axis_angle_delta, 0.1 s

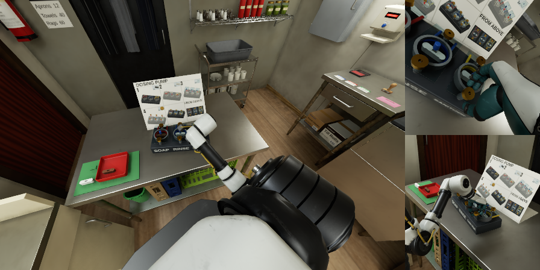R 422 -351 105, -1 -1 -100, 83 -55 0, 33, tips 15 23 124, 24 71 125, 7 71 125, -10 41 61, -22 39 55. Base. Head -40 50. Camera 49 -54 683, 49 -41 -77, -64 -77 0

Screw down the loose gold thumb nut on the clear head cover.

position: 0.1 0.2 0.1; rotation: 0.18 -0.09 0.98 3.5; gripper: 3.3; thumb: 0.0 0.0 0.0; index: 0.0 0.0 0.0; middle: 0.0 0.0 0.0; ring: 0.0 0.0 0.2; little: 0.0 0.0 0.3
base: 0.0 0.0 0.0
